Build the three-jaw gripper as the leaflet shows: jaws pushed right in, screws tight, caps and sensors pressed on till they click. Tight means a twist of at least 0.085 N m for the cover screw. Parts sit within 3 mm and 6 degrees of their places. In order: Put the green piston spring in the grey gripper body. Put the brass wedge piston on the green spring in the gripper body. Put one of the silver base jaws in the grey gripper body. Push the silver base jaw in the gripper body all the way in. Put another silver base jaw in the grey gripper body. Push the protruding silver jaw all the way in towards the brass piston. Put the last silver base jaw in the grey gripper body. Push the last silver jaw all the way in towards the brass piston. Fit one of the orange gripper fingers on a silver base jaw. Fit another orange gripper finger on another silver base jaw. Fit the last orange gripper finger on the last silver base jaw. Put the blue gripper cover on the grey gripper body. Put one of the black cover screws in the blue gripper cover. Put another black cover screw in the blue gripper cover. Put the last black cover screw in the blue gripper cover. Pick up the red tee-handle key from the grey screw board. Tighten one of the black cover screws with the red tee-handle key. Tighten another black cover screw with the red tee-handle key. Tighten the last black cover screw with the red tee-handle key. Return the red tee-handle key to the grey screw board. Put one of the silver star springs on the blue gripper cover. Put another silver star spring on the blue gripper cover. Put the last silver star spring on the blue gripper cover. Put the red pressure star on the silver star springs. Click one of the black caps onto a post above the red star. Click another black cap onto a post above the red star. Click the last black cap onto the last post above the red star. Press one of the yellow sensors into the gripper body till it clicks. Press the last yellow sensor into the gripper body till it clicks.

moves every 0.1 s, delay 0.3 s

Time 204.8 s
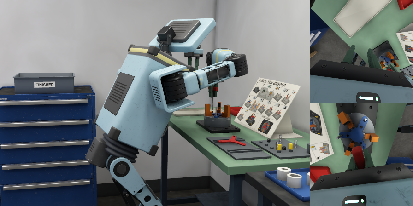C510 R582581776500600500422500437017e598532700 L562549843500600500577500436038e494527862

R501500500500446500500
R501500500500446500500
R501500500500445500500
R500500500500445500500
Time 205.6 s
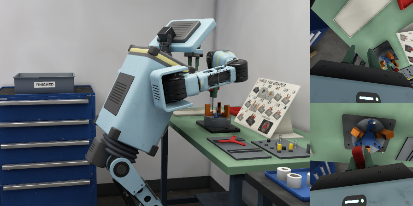C510 R582581776500600500560500420017e599537701 L562549843500600500577500436038e495527862

R500500500500482500500
R500500500500494500500
R500500500500499500500
hold
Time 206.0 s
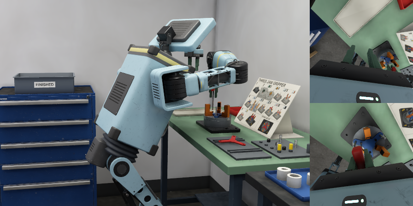C510 R582581776500600499596500474017e599539702 L562549843500600500577500436038e494527862

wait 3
R500501500
R500502501
R500504501
R500504500
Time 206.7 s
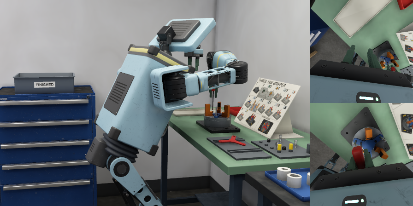C510 R582581776499600500598500479017e599539702 L562549843500600500577500436038e494527862

R500505500
R500505500
R500504500
hold
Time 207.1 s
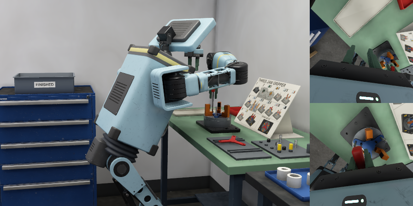C510 R582583776500600500598500479017e599540702 L562549843500600500577500436038e494527862

hold
R500502500500524500500
R500502500500549500500
R499502500500558500500
R499501500500559500500e500494497
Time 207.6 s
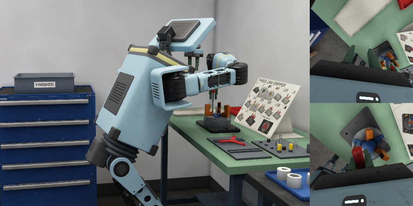C510 R582584776500600500597500475017e599540702 L562549843500600500577500436038e494527862

R499501500500560500500
R499501500500560500500
R499501500501560500500
R499501500501559500500e499491499
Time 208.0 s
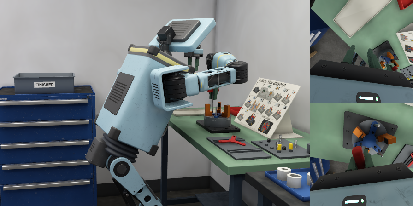C510 R582584776500600499544500410017e599538701 L562549843500600500577500436038e495527862

R499501500500559500500
R499501501500559500500
R499501501500559501500
R499501501501559501500
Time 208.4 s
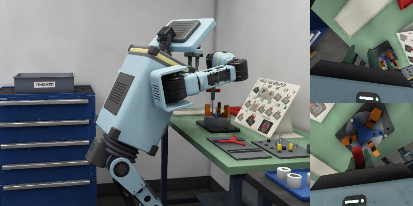C510 R582584776500600500468500405017e598535701 L562549843500600500577500436038e494527862

R499501501501559500500
R499501501500559500500e497489499
R500501501500559500500
R500501501501559500500
